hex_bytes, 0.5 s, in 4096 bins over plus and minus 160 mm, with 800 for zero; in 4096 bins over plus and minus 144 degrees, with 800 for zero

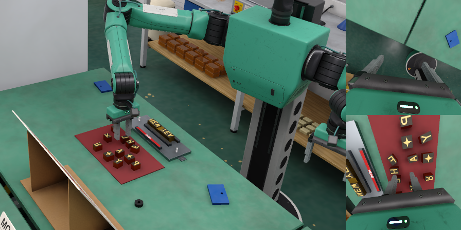R -91 992 1467, 1 100 0, -78 1 -62, 36. L 522 821 1125, 0 100 0, -78 0 62, 110. Base. Camera 1055, 5 52 85, 100 -9 0

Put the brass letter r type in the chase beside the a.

692BAC89D7FE7FF7FBAB9800800800800800800000800800800
